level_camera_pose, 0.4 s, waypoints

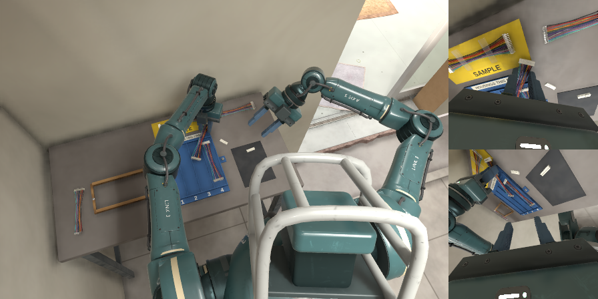R 108 845 516, -66 69 -30, 75 55 -37, 46. L -61 987 601, -3 100 -9, 97 1 -24, 22. Base. Camera 1812, 1 89 46, 100 -1 0
R527711379434569470575555463046 L485747400497600491597501476022 B500500500

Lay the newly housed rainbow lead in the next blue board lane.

R527711379434568470574556463045 L482729392501599486600499496000
